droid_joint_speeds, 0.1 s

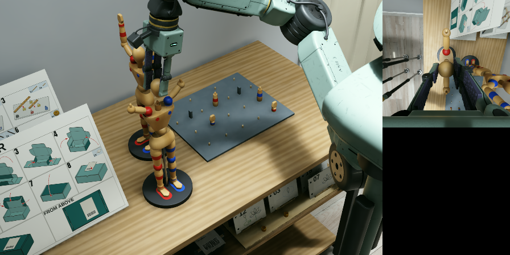R joints 25 116 -64 90 -58 102 -16, 630 251 361, -1 21 -98, 100 5 0, 31. Torso joints 605. Base. Camera -206 700 1058, 63 -40 -66, -57 -82 -5

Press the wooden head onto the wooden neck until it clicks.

[0.00, -0.05, -0.05, 0.08, -0.04, -0.07, 0.03, 1.00, 0.000, 0.000, 0.000, 0.00]
